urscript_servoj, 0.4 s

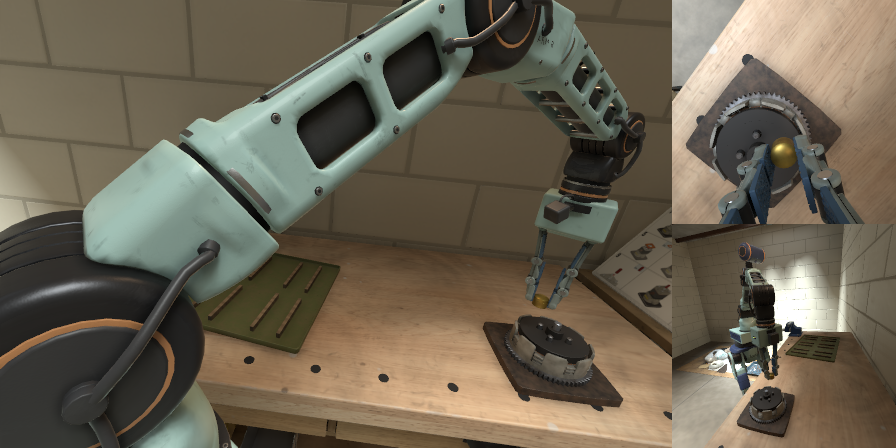R joints 16 50 -10 60 9 71 -22, 625 -226 1030, 0 1 -100, 6 100 0, 23. Torso joints 417. Base. Camera -5 -192 1320, 76 53 -36, 60 -80 8
servoj([0.2733, 0.8787, -0.1820, 1.0459, 0.1512, 1.2348, -0.3779])
rq_move(213)
set_torso([0.417])
set_base([0.000, 0.000, 0.0000])

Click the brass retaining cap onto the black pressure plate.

servoj([0.3367, 0.9965, -0.1758, 0.8824, 0.1614, 1.2718, -0.4090])
rq_move(232)
